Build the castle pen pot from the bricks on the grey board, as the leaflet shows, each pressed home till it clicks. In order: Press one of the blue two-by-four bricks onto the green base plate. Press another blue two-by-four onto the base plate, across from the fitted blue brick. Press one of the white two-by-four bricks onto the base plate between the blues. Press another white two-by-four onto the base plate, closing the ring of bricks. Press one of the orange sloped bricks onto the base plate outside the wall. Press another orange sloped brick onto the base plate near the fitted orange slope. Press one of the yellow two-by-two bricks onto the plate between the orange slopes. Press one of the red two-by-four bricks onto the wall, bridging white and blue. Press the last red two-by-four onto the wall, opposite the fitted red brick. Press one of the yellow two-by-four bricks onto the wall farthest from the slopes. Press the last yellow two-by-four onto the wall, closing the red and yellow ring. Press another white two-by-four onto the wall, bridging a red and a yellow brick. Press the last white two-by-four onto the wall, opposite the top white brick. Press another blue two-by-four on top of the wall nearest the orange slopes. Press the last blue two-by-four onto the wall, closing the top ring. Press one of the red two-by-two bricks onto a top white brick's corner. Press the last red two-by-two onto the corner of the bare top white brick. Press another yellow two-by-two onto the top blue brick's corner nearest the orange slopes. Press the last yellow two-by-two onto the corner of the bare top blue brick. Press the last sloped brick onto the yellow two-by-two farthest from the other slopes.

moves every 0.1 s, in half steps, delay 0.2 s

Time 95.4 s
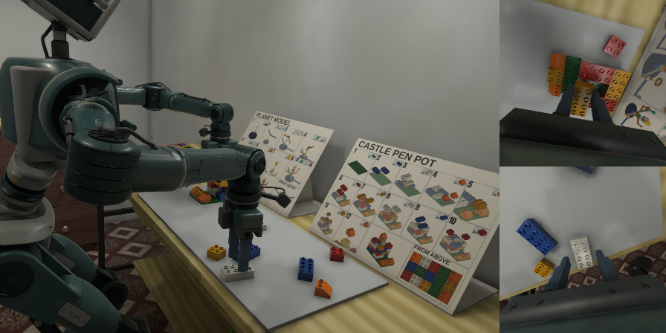C515 R501604424499600500537500407048e455537366 L480596544500600501585499553030e416535584

R500520500 L501520506
L500514503
L500514503
L500520500502500501500
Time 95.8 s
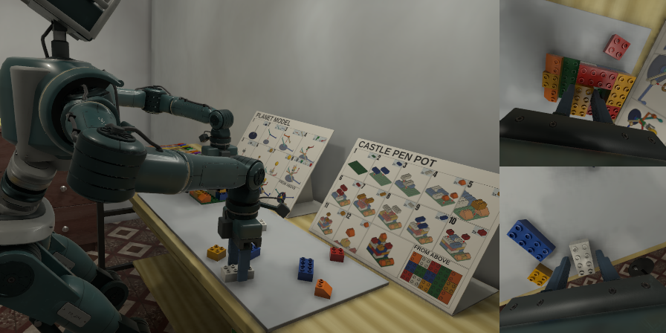C515 R501608424499600499537500407048e456536367 L480600544500600501585499553030e416538584

L498528499
L498538499505500504500
L497544500
L497544500
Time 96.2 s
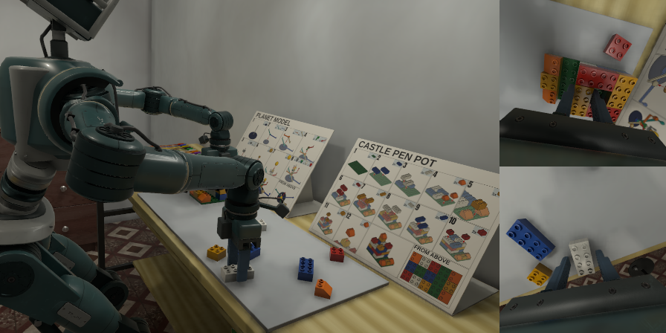C515 R500607424499600500537500407048e456536367 L480601544500600501585499553030e416539583

L497542500500498503500
L497524500499500502500e499500502
L498506499e497494503
L498502499
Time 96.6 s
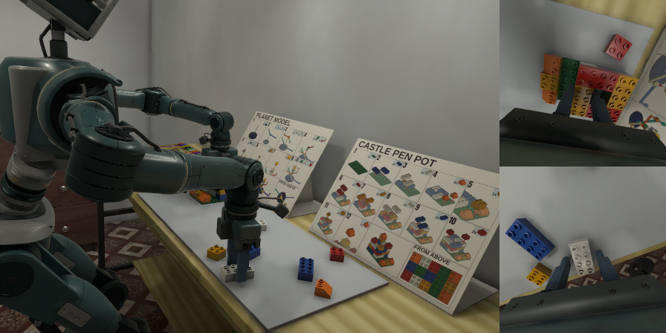C515 R500608424499600500537500407048e456536367 L480601544500600501585499553030e416538583

hold
hold
hold
R500502500500500500460 L500502500500500500518
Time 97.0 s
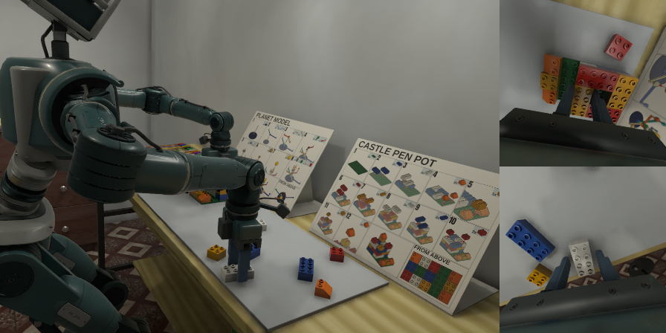C515 R501607424499600500537500407048e456536367 L480601544500600501585500553030e416538583

R500502500500500500460
R500500500500500500460 L500500500
R500500500500500500463
hold
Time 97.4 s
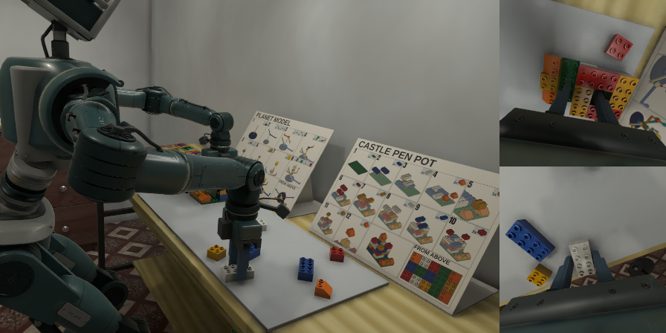C515 R501608424499600500537500407030e456536367 L480602544500600501585500553048e416538583

hold
R500498500 L500498500
R500482503 L500482500
R499464504 L500462500
R497444516 L499436502
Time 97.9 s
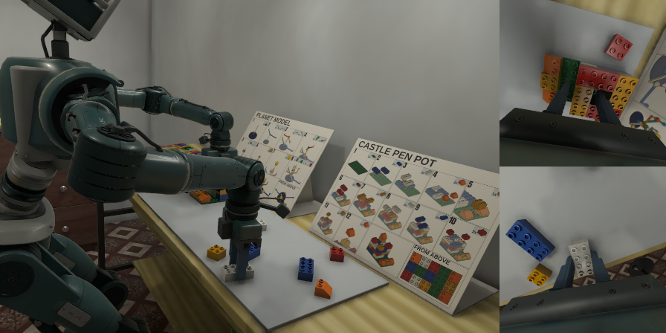C515 R501605425499600500537500407030e456536367 L480599544500600501585499553048e416537583

R495432532500498500500 L493418505
R494438559500496500500 L482406513500502500500
R491454582500496500500 L470406522500506500500e472446526
R488474595500496500500 L452422538499510502500
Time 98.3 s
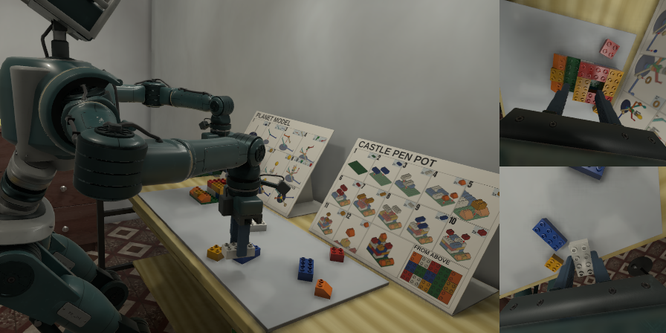C515 R500593432499600500539500408030e460535369 L478584545500600501585499553048e414530586

R487490600502496501500 L433444551499512502500
R486498604502496501500e579464574 L420470561500514500500
R486500604500496500500e577462580 L416490566500516500500
R489500604500494500500e570464585 L413500566499516502500
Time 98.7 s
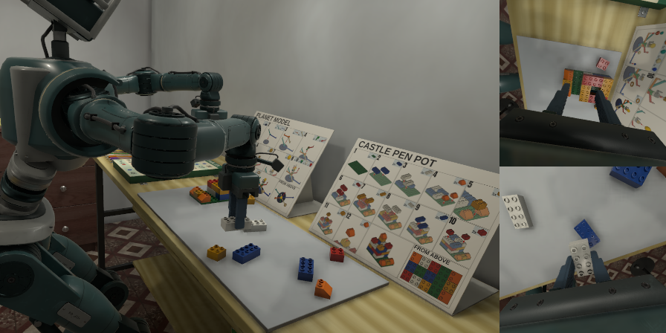C515 R497590453499600499541500409030e477528381 L465571556501600501589499545048e401523596

R486502604e565472595 L413504566499514502500
R487500602501496498500e555478598 L424504560500514503500
R487500602501496498500e546482599 L434504550502512501500
R487500602502496501500e537482601 L447508540500510500500
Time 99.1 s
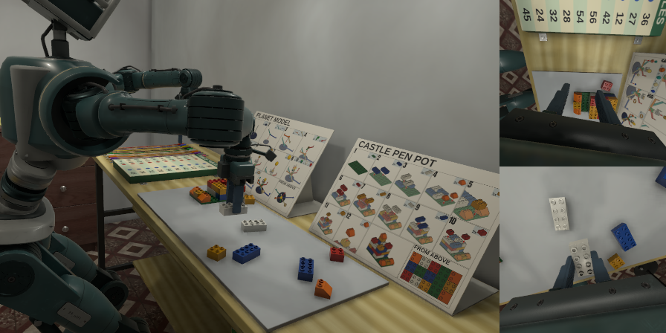C515 R494590475499600499544499410030e491522402 L447571570500600500594500535048e381524606

R489498604502494501500 L459510531
R487498605501494498500 L477514520499504502500
R487500602501496498500 L490514510
R487502602500496500500 L496510502
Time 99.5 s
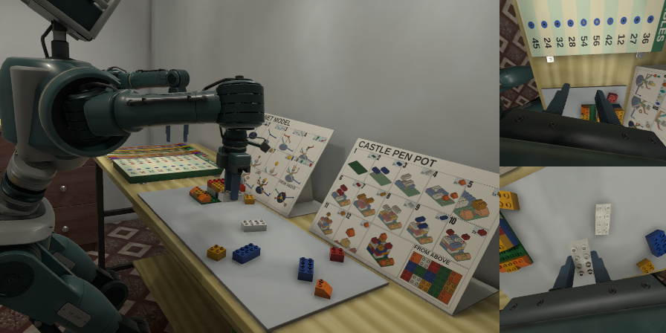C515 R491590500499600499548499412030e498519425 L438573577500600500595500530048e370527608

R487500602502496501500
R488500601503494500500 L500502500
R488500601
R490504589501496498500
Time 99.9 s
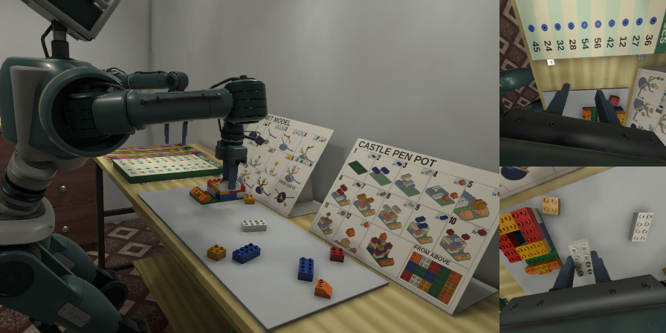C515 R489590522499600499551500414030e498520447 L438574577500600500595500530048e369527608

R491504575
R493506556500498500500
R496510540500498500500
R497512523
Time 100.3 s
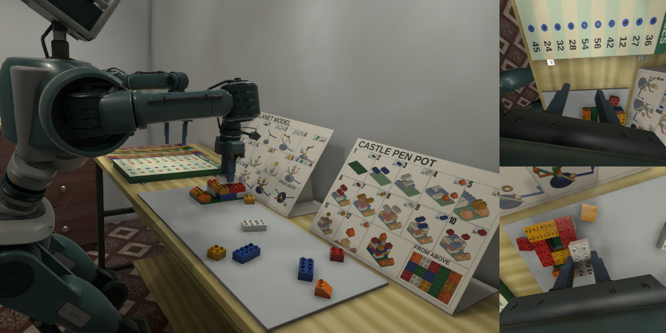C515 R487591536499600499552500415030e495522463 L438574577500600500595500530048e370527608

R498512512
R500508503
R500506500
hold
